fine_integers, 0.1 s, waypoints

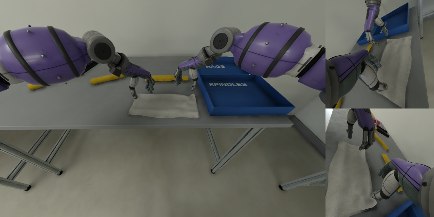R 632 -100 935, -1 -1 -100, 63 78 -1, 55, tips 15 12 125, 21 81 125, 4 82 125, -12 82 121. L 576 83 934, 0 1 -100, -62 78 1, 55, tips 15 -12 125, 21 -82 125, 4 -82 125, -13 -82 122. Base. Head 0 46. Camera 187 0 1240, 70 0 -72, 0 -100 0
63178,-10026,93503,-10463,-29580,111,5508,1463,1153,12459,2141,8146,12506,397,8176,12526,-1227,8249,12127,57632,8297,93389,-10378,29635,165,5492,1462,-1175,12463,2104,-8150,12529,376,-8184,12539,-1294,-8246,12173,0,0,0,0,8002

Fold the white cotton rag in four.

62822,-9025,93315,-8147,-30293,129,5482,1478,1166,12423,2138,8166,12507,401,8131,12526,-1225,8268,12129,56066,7721,93292,-8126,30389,165,5468,1475,-1148,12463,2101,-8152,12530,379,-8197,12539,-1292,-8265,12175,-44,61,1,0,7979
